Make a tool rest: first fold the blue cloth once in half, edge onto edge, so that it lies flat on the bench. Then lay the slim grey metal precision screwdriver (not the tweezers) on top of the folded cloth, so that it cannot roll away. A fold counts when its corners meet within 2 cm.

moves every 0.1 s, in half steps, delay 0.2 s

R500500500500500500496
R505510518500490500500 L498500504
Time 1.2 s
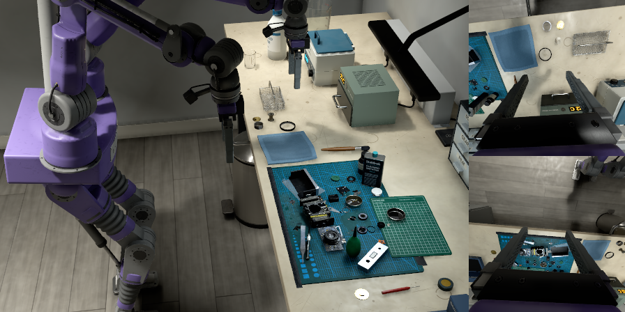C535 R485716562500600500491500600080e397626610 L535731669500600500491500600080e434652690

R515524544500472500490 L495500511
R525534566500458500500 L492500523
R530540579500452500495 L488500532
R530542584500448500500 L486500535
R530542584500448500494 L485500537
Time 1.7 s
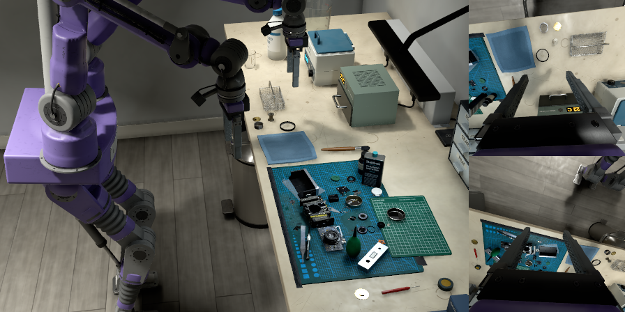C535 R489723575500600500464500593064e398626610 L533731674500600500491500600080e432650692

R530544584500448500500 L486500531
R530544584502448501494 L490500522
R530544584503448499500 L494500513
R530544584501448498494
R527542580500448500500
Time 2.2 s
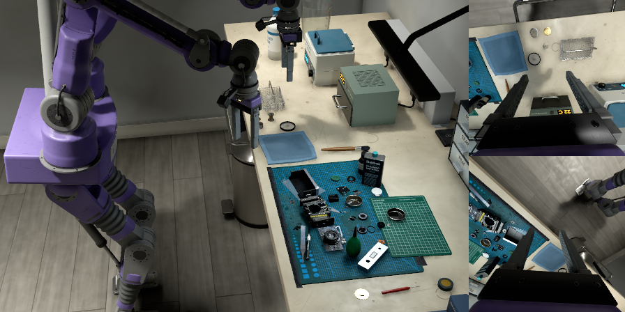C535 R498737600500600500421500561046e406628611 L530731681500600500491500600080e429647695

R527538576502450501495
R524536568502450501500
R523536561500448500496
R521534556500452500500
R518532552501460498500
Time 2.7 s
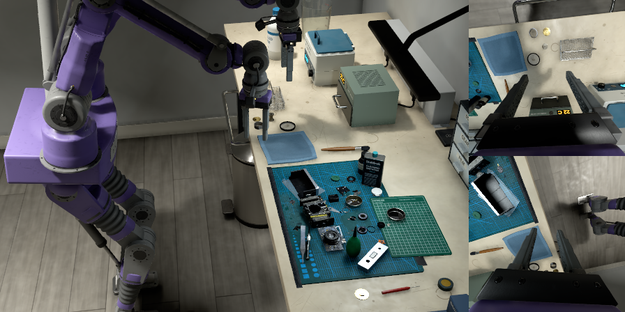C535 R505746618500600500402500521037e417633615 L530731681500600500491500600080e429647695

R519538555503470499500
R523550561502478501500
R520558557500482500500
R516560547500480500500
R511552529500484500500
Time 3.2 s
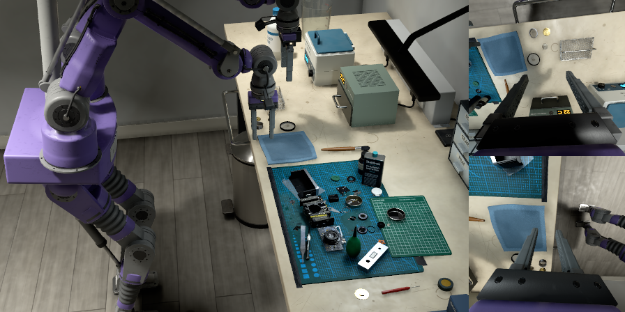C535 R511760634500600500400500491037e428640620 L530731681500600500491500600080e429647695

R505540513500492500500 L500500500
R502524505
R499510502
R500502500
hold
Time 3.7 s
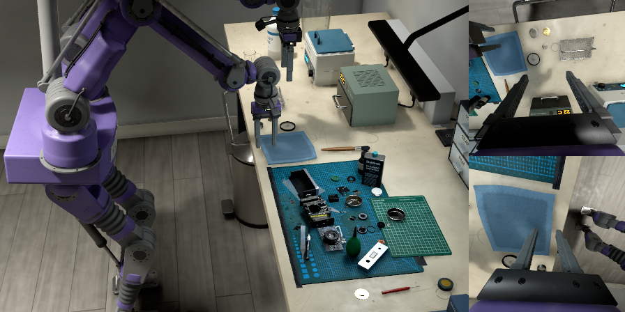C535 R512768638500600500401500485037e434645622 L531731681500600500491500600080e429647695

hold
R500502500
R499506502
R500510504500498500500
R500510504
R498510504
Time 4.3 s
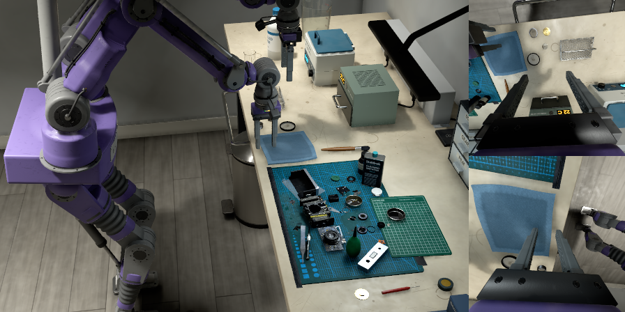C535 R512769638500600500401500485037e435645622 L530731681500600500491500600080e430647695

R499512502
R500512500
R500510500
R500500500
hold
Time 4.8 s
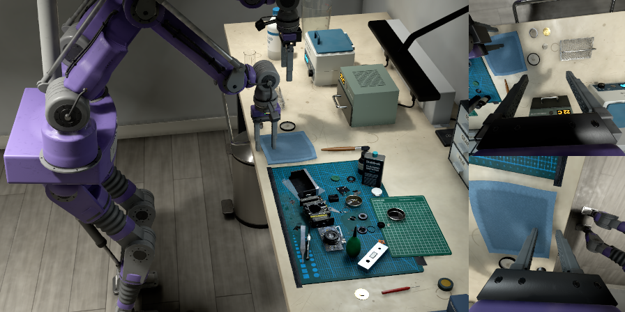C535 R512771638501600500401501485037e436646623 L530731681500600500491500600080e430647695

hold
hold
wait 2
R504502500500500500488
R508504501500500500476
R511504500
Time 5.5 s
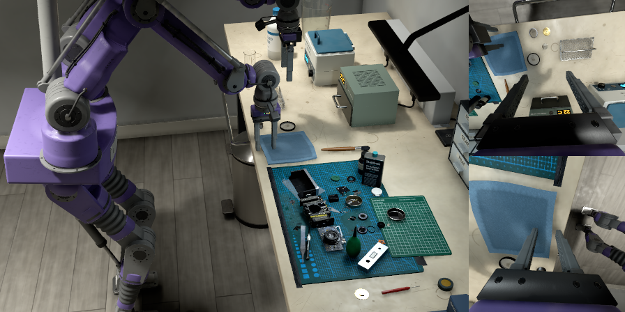C535 R512771638500600500401500484037e436646623 L530731681500600500491500600080e430647695

R510504502501502503470
R508504501
R506504501500500500500
R506504501
R506504501
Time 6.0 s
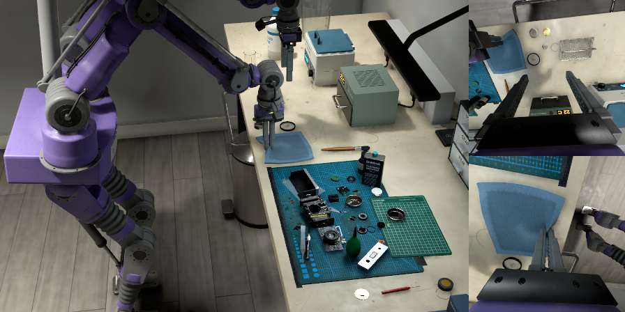C535 R514771639500600500401500485004e437647623 L530731681500600500491500600080e429647695

R506500501
R504496500
R506486501499500502500
R511472500500500504500
R516460503499500506500
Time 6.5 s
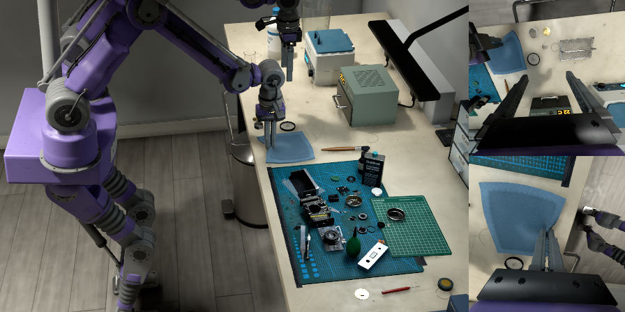C535 R516768639499600500401499485004e437647623 L530731681500600500491500600080e429647695

R523456504499500508500
R532460506498500510500
R541468505498500510500
R548482506500500511500
R550498507500500511500
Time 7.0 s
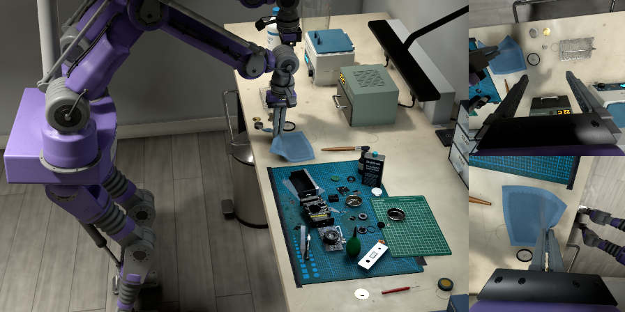C535 R523759640491600499402491485004e440650623 L530731681500600500491500600080e429647695

R547518508498500510500
R541530507499500508500
R528536506499500506500
R514536502499500502518
R508522501
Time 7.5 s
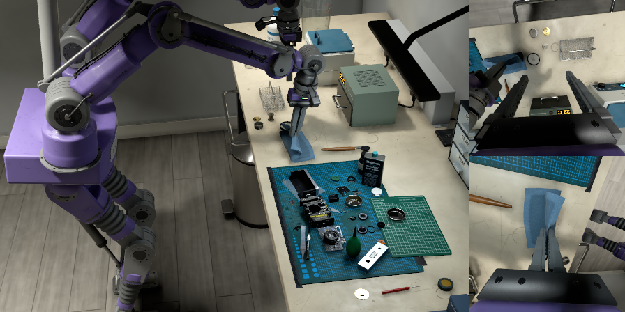C535 R535765642482598498403482485004e451664625 L531731681500600500491500600080e429647695

R506506501
hold
hold
hold
hold
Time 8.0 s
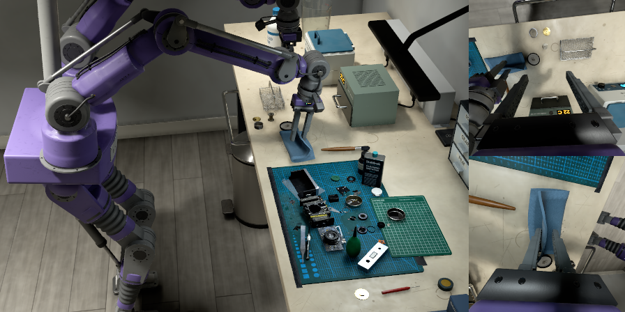C535 R536766642483598497403482485022e452667626 L531731681500600500491500600080e430647695

hold
hold
hold
hold
R515480500501500498500
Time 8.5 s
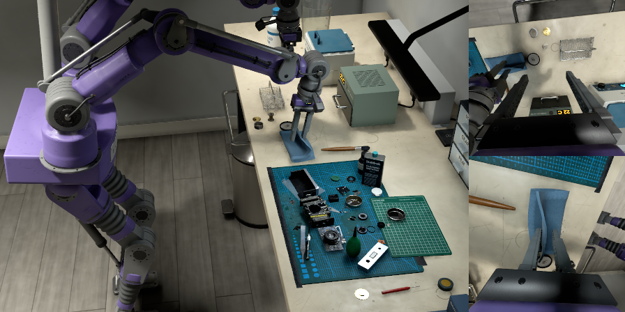C535 R536766642483598497403482485022e452667625 L530731681500600500491500600080e430647695

R527458493502500496500
R524450461501504494500
R512450424501508492500
R502460393500510489500
R495472379501510487500
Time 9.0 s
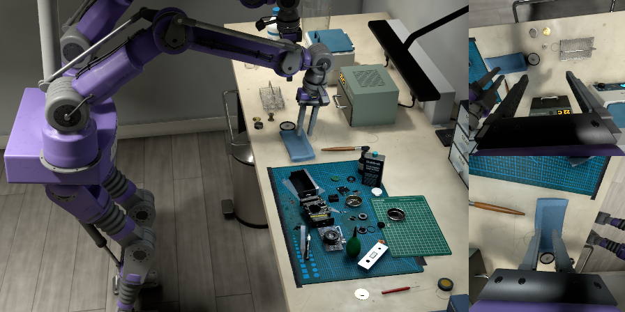C535 R540756633487599499402487488022e451663621 L531731681500600500491500600080e430647695

R489484374500512489500
R487492373500512489497
R488498372500510489500
R488502372500510491497
R488504372500512496500
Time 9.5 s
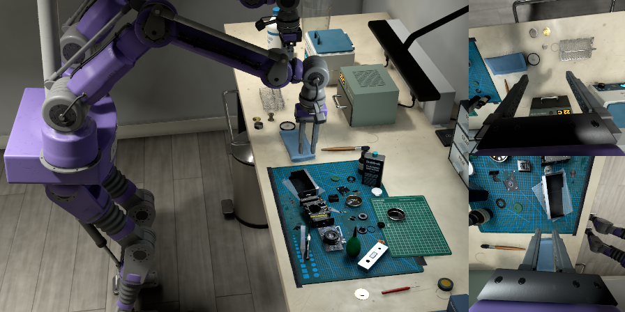C535 R538752599497600500400497498020e443653608 L530731681500600500491500600080e430647695

R489506372499514497500
R490508371498514499500
R489510372500514500500
R490514377500514500500
R492518387497514501500
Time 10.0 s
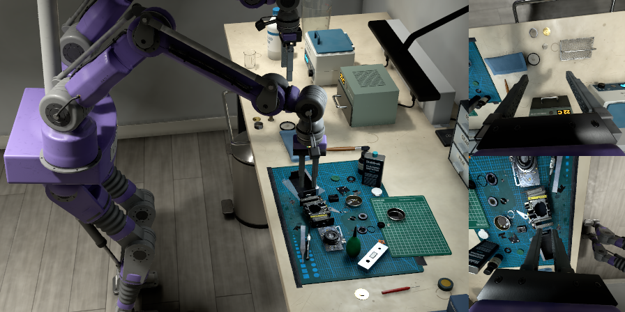C535 R534754564500600501401500511019e443655595 L530731681500600500491500600080e429647695

R494526407497510501500
R495532428500504500500
R496534450
R497530468
R498518484
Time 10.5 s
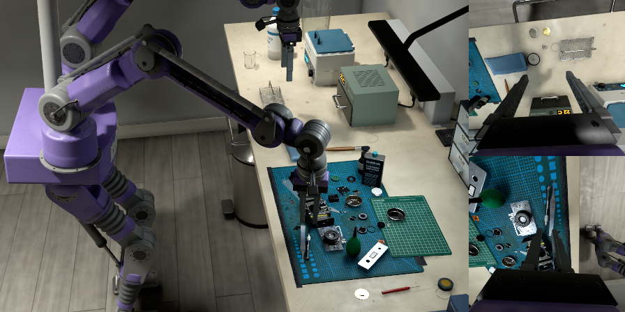C535 R532762540500600501402500518019e446664584 L530731681500600500491500600080e429647695

hold
hold
hold
hold
R503514503
R504528506
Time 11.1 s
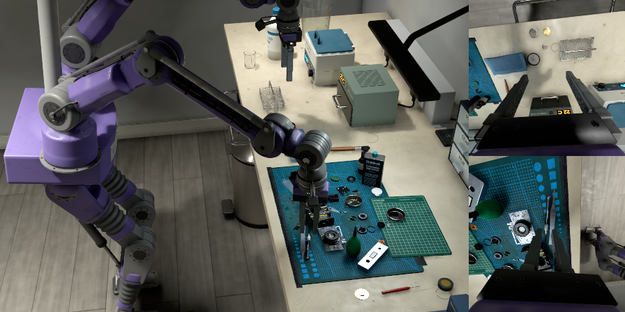C535 R532764539500600500402500518019e446665583 L530731681500600500491500600080e430647695

R503530503
R502524501
R500516500
R499510502
hold
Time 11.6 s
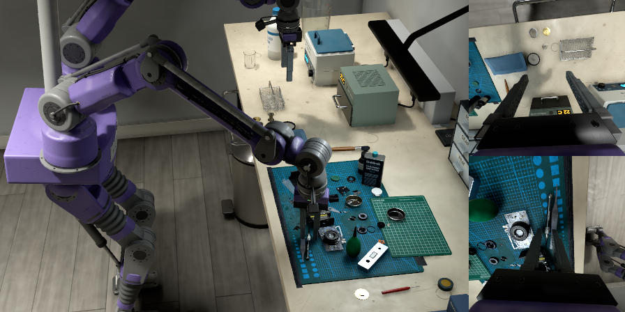C535 R533770540500600500402500518019e448668583 L530731681500600500491500600080e429647695

hold
R500502500500500500481
hold
hold
hold
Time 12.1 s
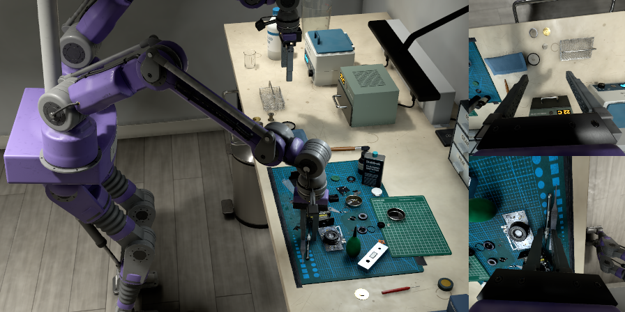C535 R533770540500600500402500518009e448668583 L530731681500600500491500600080e429647695

R502500501
R502490501
R502476501
R500458504
R498448510
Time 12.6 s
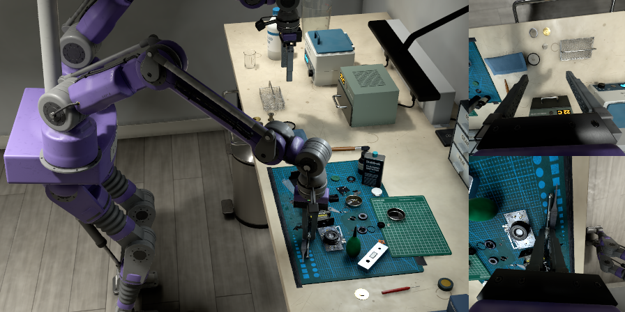C535 R533767540500600500402500518008e448667583 L531731681500600500491500600080e429647695

R499464508
R501488503
hold
hold
R500484524500498500500
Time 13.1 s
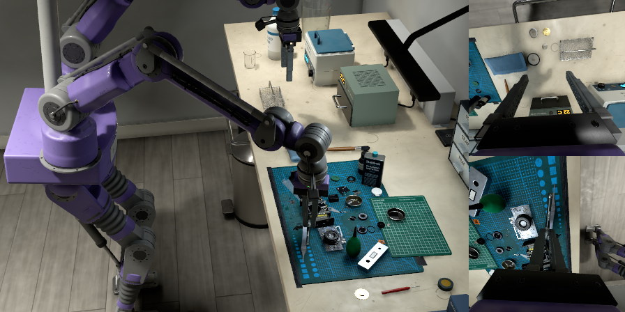C535 R533761541500600500402500518008e446663585 L531731681500600500491500600080e430647695

R501468551500496500500
R501462580500496500500
R503468600500494500500
R504480614500490500500
R504490622500484500500
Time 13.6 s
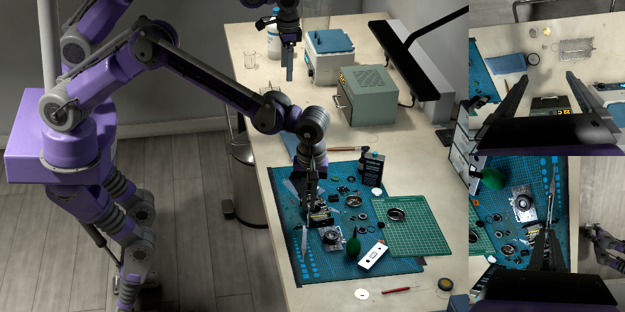C535 R533754557500600500401500514008e443656592 L530731681500600500491500600080e430647695

R503498624500484500500
R503502624502486501500
R505504625502488501500
R504504627500488500500
R502504626500486500500
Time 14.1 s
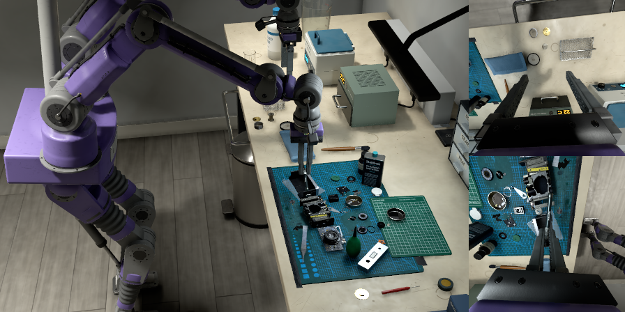C535 R535753594500600500400500500008e441651605 L530731681500600500491500600080e430647695

R503504624502486501500
R505506625502486501500
R504510622500484500500
R504520614500488500500
R503530600
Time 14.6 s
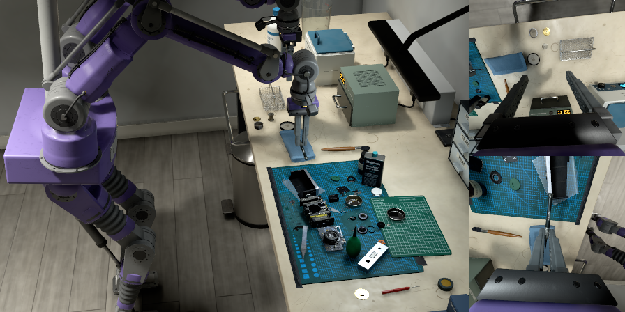C535 R536754625500600500401500487008e442651618 L530731681500600500491500600080e429647695

R503544571
R502552545
R501548522
R500536509
R499522502
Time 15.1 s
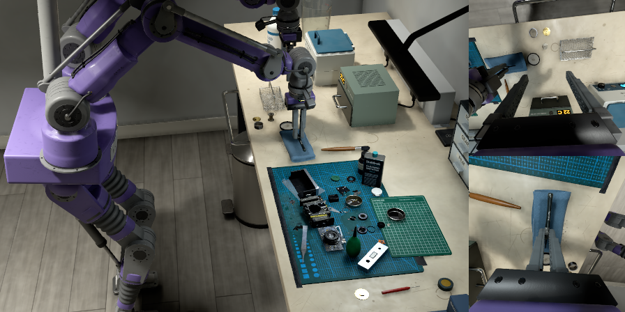C535 R536767643499600500401500485008e447658625 L531731681500600500491500600080e429647695

R500510500500498500512
hold
R500498500500500500500
hold
hold
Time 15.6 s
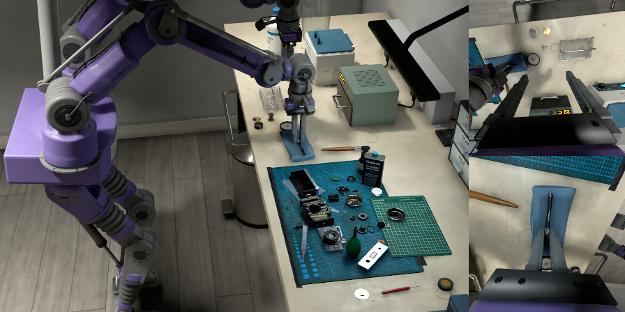C535 R536769643500600500401500485020e448659625 L530731681500600500491500600080e429647695

hold
hold
hold
hold
R500482500
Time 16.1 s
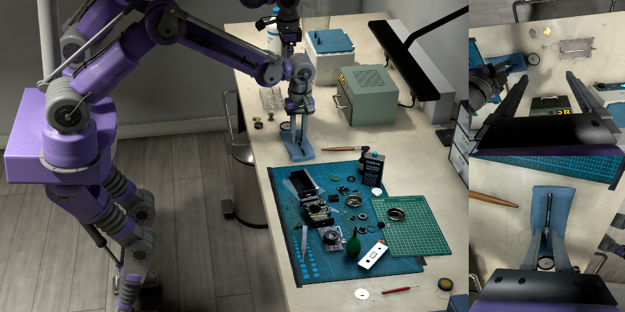C535 R536769643500600500401500485020e447659625 L530731681500600500491500600080e430647695

R496460498500500500510
R486442496
R472432494500500500528
R451434491
R433440488500500500518
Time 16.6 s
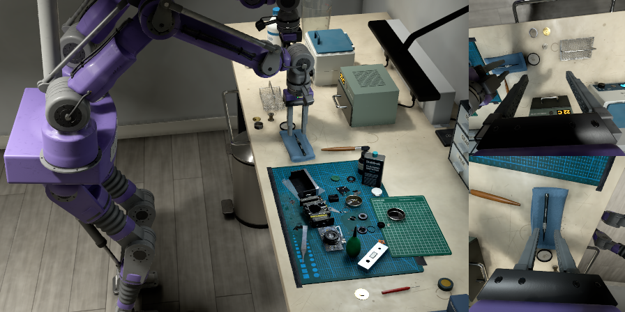C535 R533757642500600500401500485044e442652624 L531731681500600500491500600080e430647695

R423446485
R421450484500500500511
R428456485
R434460486500500500507
R446466489
